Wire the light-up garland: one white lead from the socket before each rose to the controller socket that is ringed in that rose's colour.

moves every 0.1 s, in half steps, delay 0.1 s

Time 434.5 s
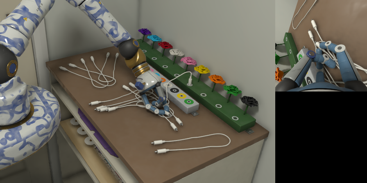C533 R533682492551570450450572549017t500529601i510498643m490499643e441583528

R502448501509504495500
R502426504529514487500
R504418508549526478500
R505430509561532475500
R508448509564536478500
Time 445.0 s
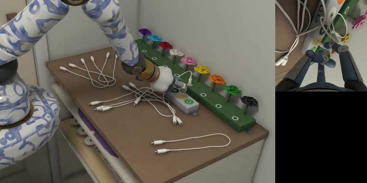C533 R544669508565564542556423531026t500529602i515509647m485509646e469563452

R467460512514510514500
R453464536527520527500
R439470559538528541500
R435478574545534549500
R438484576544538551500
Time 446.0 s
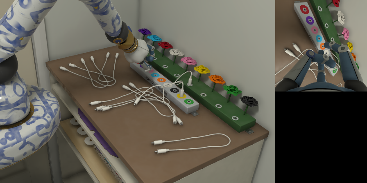C533 R516659538541572555588483456026t500529602i515509647m485509646e460555454

R445504581532540556500
R443506583530540558500
R443506583529540560500
R445510584526538560500
R445516587523538560500
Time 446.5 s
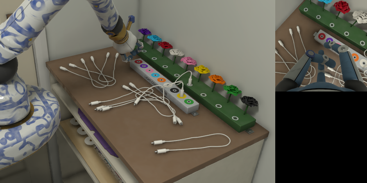C533 R501660560525573564560540430026t500529602i515509647m485509646e465559462

R446522585521538560500
R449528585519536559500
R456538583516532554500
R464550576512528546500
R476550558507518529500
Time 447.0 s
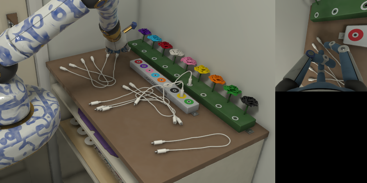C533 R488669582509571570506570429026t500529602i515509647m485509646e476572473

R489542535504508514500
R497522516502502504500e524546502
Re513524493
R501500498e505508494
Re501500498
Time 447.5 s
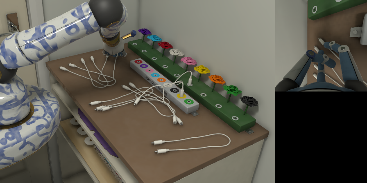C533 R486676589506570571494572430026t500529602i515509647m485509646e484587477

hold
hold
R502498510502502501500
R502498523
R503504528
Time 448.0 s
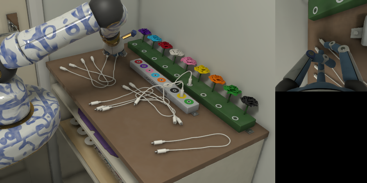C533 R486676590507569572494572431026t500529602i515509647m485509646e485587477

R503510525500502500500
R501520514
R502528504
R501526498
R500518497
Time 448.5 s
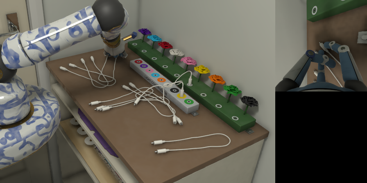C533 R486680595507569572493572431026t500529602i515509647m485509646e486592482

R500510497
hold
R500502500m500502501
Ri500503501m500503501
Ri501505501m499505501
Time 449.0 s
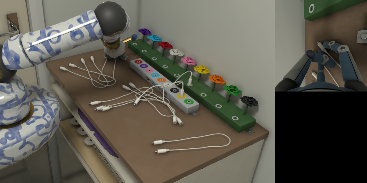C533 R486682594507569572493572431025t500529602i515507646m485507646e487595481

R500504500i501506501m499506501
R500506500i501507501m499507501
Ri501507502
hold
hold
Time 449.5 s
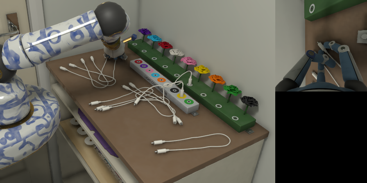C533 R486682595507569572493572431025t500529602i515508646m485508646e487595481

hold
hold
hold
hold
hold
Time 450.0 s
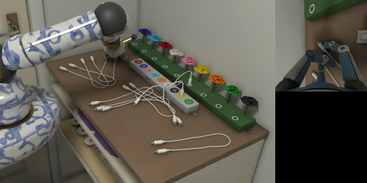C533 R486682594507569572493572431025t500529602i515508646m485508646e487595481

hold
Ri486492495m514492495
Ri481490489m518490490
Ri484492490m515491491
Ri487498493m513498493
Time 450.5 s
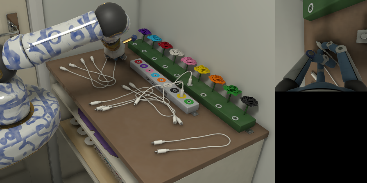C533 R486683594507569572493572431018t500529602i511502645m489502645e487595481

Ri488501495
R500500500
Rm512500495
hold
hold
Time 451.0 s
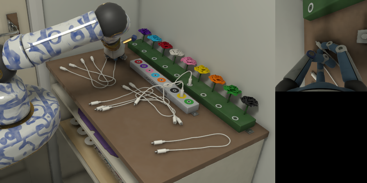C533 R486683594507569572493572431018t500529602i511502644m489502644e487595481

Ri482494488m518493488
Ri481493487m520493487
hold
Rt500500499i482497489m519497489
Ri481499490m518498490
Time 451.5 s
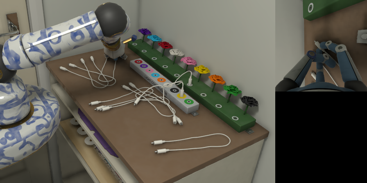C533 R486683594507569572493572431017t500529602i511499643m490499643e487595481

hold
hold
hold
hold
R501474498501498496500
R505450497499494489500
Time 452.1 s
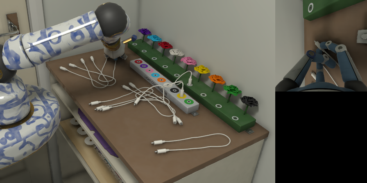C533 R486683594507569572493572431017t500529601i511499643m490499643e487595481

R512430492491482470500
R521424486485470452500
R527432483483462442500
R531448481481460438500
R531462481478460438500
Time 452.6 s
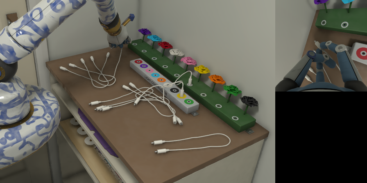C533 R492666591517572567534560428017t500529601i511499643m490499643e471571486

R528470481475460439500
R528476481472460439500
R531482481471460440500
R531486481468460441500
R531490481467460442500
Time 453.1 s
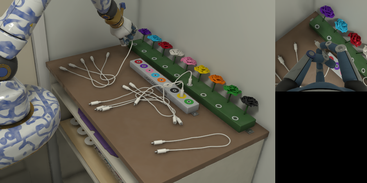C533 R500659586533574559580511441017t500529601i511499643m490499643e453558494

R531492481466460444500
R534494481463460444500
R535494482462460446500
R535496485458462448500
R540504486456462449500
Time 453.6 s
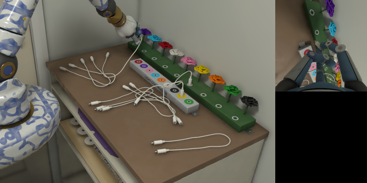C533 R510656581549571550587454481017t500529601i511499643m490499643e442556502

R542508490456462449500
R553522494454464452500
R557532503456468456500
R549540509468478469500
R535536511485490483500
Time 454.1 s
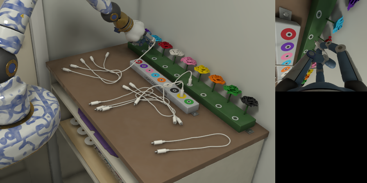C533 R523661579563567540559425531017t500529601i511499643m490499643e435563515

R519522505495496493500
hold
hold
hold
hold
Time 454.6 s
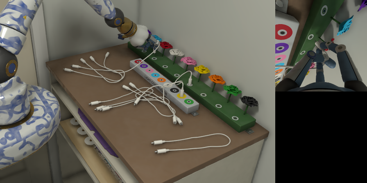C533 R526665580565565539554424536017t500529601i511499643m490499643e437569520

R500500500
R500502500
R500506500502500501500
R501508498
R503512497502498501500
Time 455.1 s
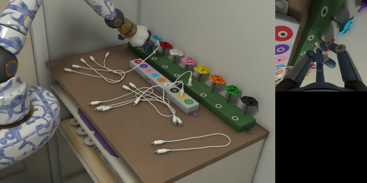C533 R526666580564565540555424536017t500529601i511499643m490499643e438569520

R501516498
R501518498
R500516500
R498512499
R498510499
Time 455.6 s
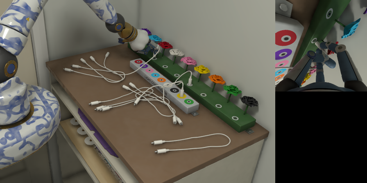C533 R527669580564565541555424536017t500529602i511499643m490499643e442570519

R498512499
R498514499
R497516497
R497518497499500502500
R498520499
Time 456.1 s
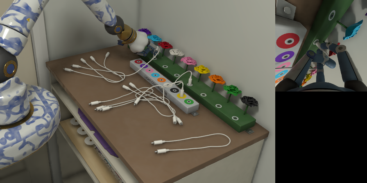C533 R526671580564565541554424536017t500529601i510501643m489501643e442571519

R498520499
R498524499
R498526499
hold
hold
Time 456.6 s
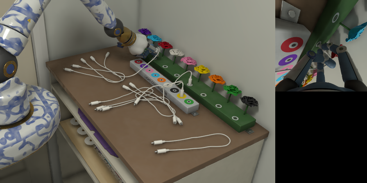C533 R526674579564565541554424536017t500529601i508505643m489503644e443572520

hold
Ri499500498m501501498
Rt500500501i509505499m491505499
hold
Ri509505498m491505498
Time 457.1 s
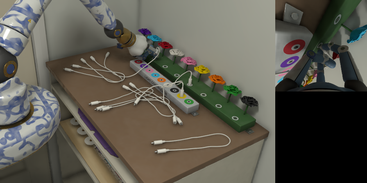C533 R525675579564565541555424536023t500529602i512507642m486505643e444573520

Ri505503501m496503501
Ri500500503m502501503
Rt500500499i496497503m505499503
Ri497497503m504500503
Rm503500502
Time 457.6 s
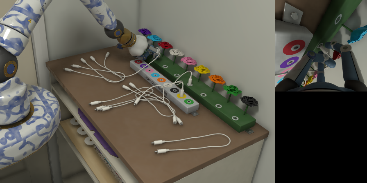C533 R526675579564566540555425536028t500529602i516510644m483508645e444573520

Ri499500502
hold
Rt500500501
R498498499
R498484499
R497468497
R497466497
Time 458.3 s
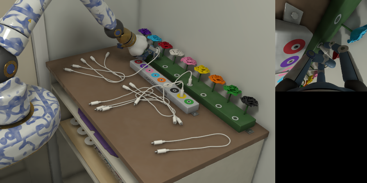C533 R525675579564566540555425536026t500529602i515509647m485509647e443572520

R500472497
R501486498
hold
hold
hold
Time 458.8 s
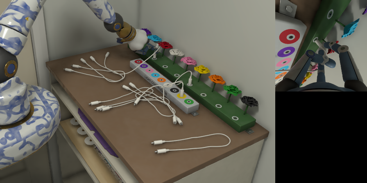C533 R525669579564566541555425536026t500529602i515509647m485508647e441569518

hold
Ri492495500m509495499
Ri481489488m519489488
Ri481489488m519489488
Ri482489486m518490486
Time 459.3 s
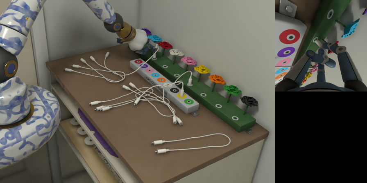C533 R525669579564566540555425536014t500529602i507504645m493504644e441569518

Ri481492486m520493486
Ri480494486m520495486
hold
Rt500499498
Rt500499499
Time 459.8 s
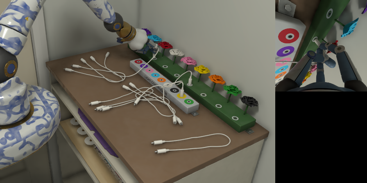C533 R525668579564565541555424536013t500529603i508500643m493499643e441569518

hold
hold
R500508500
R500512500
R499516502
R499518502
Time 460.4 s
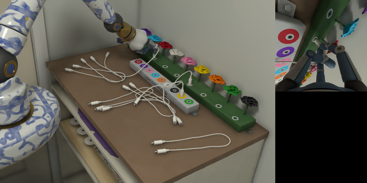C533 R525669579564565541554424536012t500528601i507501643m493501643e441569518

R500522500t500501501
R501524498t500500499
R501526498
R503528500t500500499
hold
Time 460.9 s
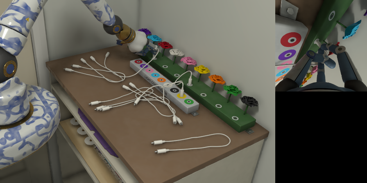C533 R525670579564564541554424535013t500528601i507504643m493504643e442570519

Rt500500501
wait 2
Rt500500501i509505499m490506500
Rm491505499
Ri510504499m490504499
R500504500t500500499i511504499m488505500
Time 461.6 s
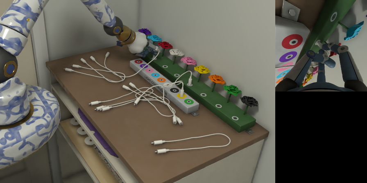C533 R525673579564565541555424536021t500528602i512507642m489508642e443571519

Ri504502501m495502502
Rt500500499i499500504m500500504
Ri494498503m505498503
Ri496498503m504498503
Rt500500501
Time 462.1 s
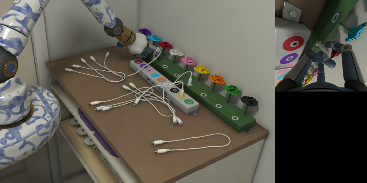C533 R525673579564566540555425536031t500528601i519510644m481510645e443571519

hold
hold
R495492496
R491482492
R485474490
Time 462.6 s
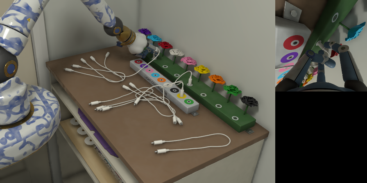C533 R525672579564566541555425536026t500528602i515509646m485509647e442571519

R482470488502502501500
R476462488508506506500
R468458489514512514500
R458462494529524528500
R450468501541534538500
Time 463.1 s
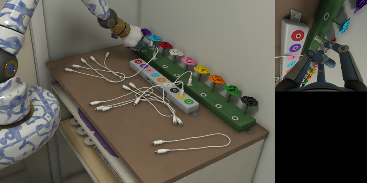C533 R519664576562566542560425529026t500528602i515509646m485509647e437563514

R449478502546538545500
R451486504543540548500
R454492506542540550500
R454494509542540550500
R457498506541540551500
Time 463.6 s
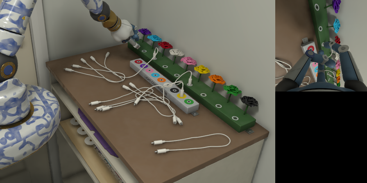C533 R504659578550571550587457474026t500528602i515509646m485509647e440555502

R458500507540540553500
R457502509537542553500
R457504509536542555500
R456506510533540555500
R458506510532540556500
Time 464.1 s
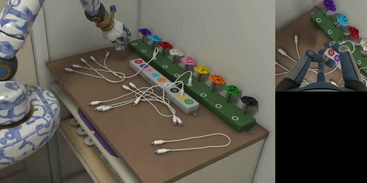C533 R492659580537572558575514435026t500528602i515509646m485509647e450555491

R459510513530540558500
R459514513529542560500
R460520514526542560500
R459526518523540560500
R460540524522540559500
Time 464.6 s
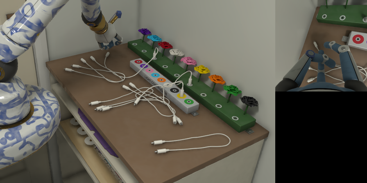C533 R482662583525572565533557425026t500528602i515509646m485509647e464562483

R466554529520536555500
R479556526514524540500
R491546521508512519500
R496526512502504507500
R499510504
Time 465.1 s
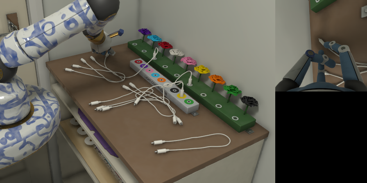C533 R474675590514570570486572432026t500528602i515509646m485509647e482583482

hold
hold
R500498510501498498500
R501498521
R503502528500498500500
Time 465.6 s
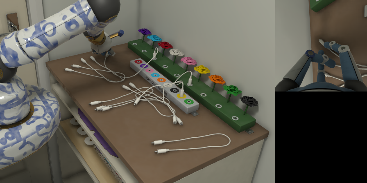C533 R475676592514569571487572432026t500528602i515509646m485509647e482585483

R504510527500498500500
R503520515
R499528504
R500526497
R500520497
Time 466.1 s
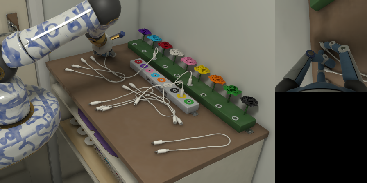C533 R475680596513569571487572432026t500528602i515509646m485509647e483589487

hold
R500504500
Ri499502501m500503500
Ri499504502m499505501
Ri490498500m509498500
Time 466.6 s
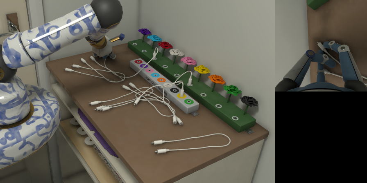C533 R475682596513569571488572432024t500528602i515507646m485507646e484592487

Ri480491488m519492489
Ri482492488m518492489
Ri485496490m515496491
Ri486501493m513500494
Rm513501494
